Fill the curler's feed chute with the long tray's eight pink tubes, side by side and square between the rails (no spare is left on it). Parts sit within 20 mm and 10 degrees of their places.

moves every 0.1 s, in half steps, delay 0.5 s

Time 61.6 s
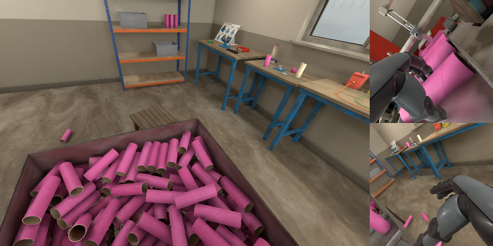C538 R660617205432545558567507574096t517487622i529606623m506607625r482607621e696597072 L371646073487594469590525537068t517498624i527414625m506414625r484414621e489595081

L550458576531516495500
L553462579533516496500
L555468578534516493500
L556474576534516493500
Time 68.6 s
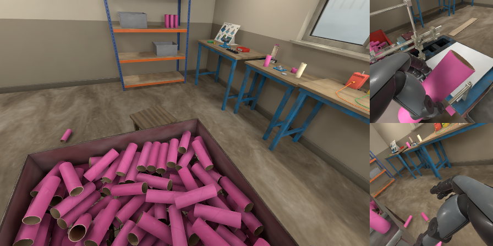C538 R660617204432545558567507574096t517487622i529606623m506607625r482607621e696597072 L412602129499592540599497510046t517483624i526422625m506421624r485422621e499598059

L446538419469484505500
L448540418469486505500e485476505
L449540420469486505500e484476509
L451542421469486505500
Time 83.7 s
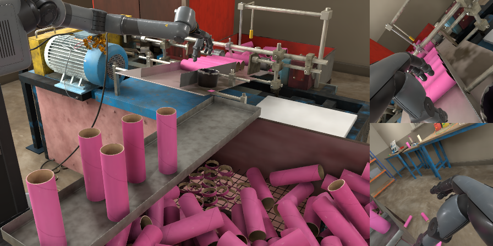C527 R353618424589545489483507402096t517487622i529606623m506607625r482607621e251599515 L519623655499599515437511423074t517499623i528408625m506408625r483408621e412585640

L502486397473516492500
L500486397473516492500
L497486398475514490500
L496486398475514490500
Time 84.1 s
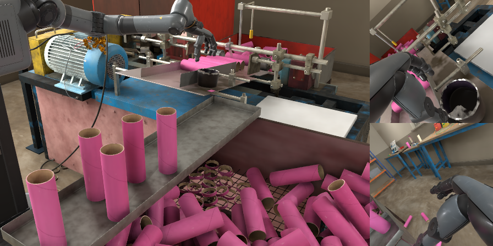C527 R353618424589545489483507402096t517487622i529606623m506607625r482607621e251599515 L521618632507600497429502430074t517499623i528408625m506408625r483408621e412589638

L492488398473516492500e500524486
L490490397473516492500e500524486
L487494399473516490500e499528482
L485500399473516490500
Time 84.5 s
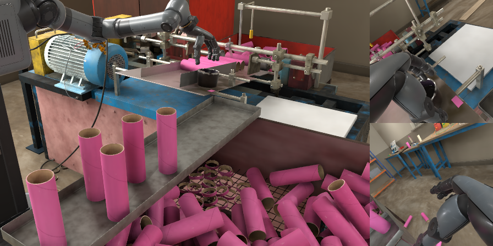C527 R353618424589545489484507402096t517487622i529606623m506607625r482607621e251598515 L521615609511597476421494439074t517499623i528408625m506408625r483408621e413594635

L483508398473516490500
L481512398473516490500
L477516399473516490500
L475516399473516490500
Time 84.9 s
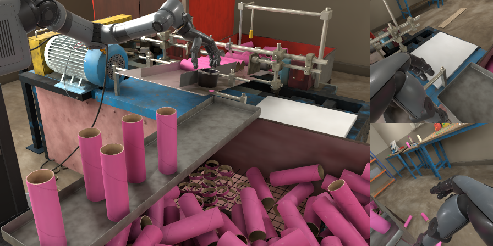C527 R353618424589545489484507402096t517487622i529606623m506607625r482607621e251599515 L519612586514589457414490450074t517499623i528408625m506408625r483408621e413600631

L473516401473516490500e484534471
L471518400473516490500e484532471
L469518402473516492500
L469516402473516490500
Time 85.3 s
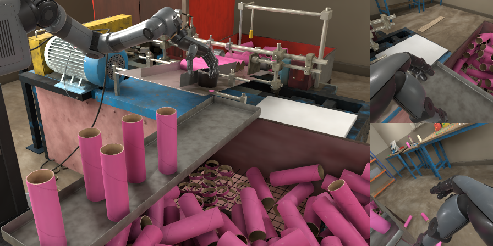C527 R353618424589545489484507402096t517487622i529606623m506607625r482607621e251598515 L515613563514578439408488463074t517499623i528408625m506408625r483408621e411608625

L467518402473516490500
L462520403473516490500
L460518405471518489500
L460518407471518489500
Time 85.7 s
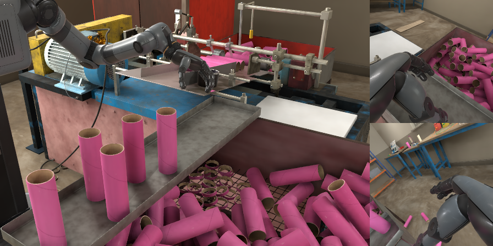C527 R353618424589545489483507402096t517487622i529606623m506607625r482607621e251599515 L508616541511563423403489477074t517499623i528408625m506408625r483408621e407616619

L459518411473516490500
L464516422477512492500
L472512445483510495500
L483506467488506496500
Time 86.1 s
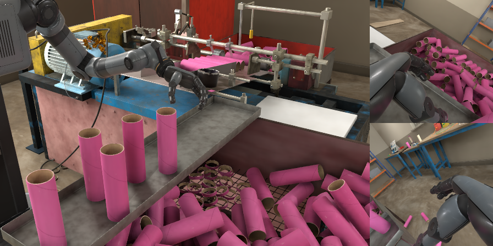C527 R353618424589545489483507402096t517487622i529606623m506607625r482607621e251599515 L500619519504546411401493491074t517499623i528408625m506408625r483408621e402624609

L494502487
hold
hold
L497506481
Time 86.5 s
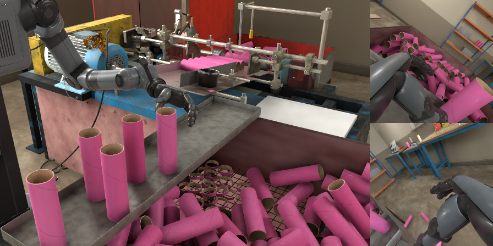C527 R353618424589545489483507402096t517487622i529606623m506607625r482607621e251599515 L491622501497529404400499503074t517499623i528408625m506408625r483408621e399628602

L496510463
L495514451
L496514447
L496514449502502500500
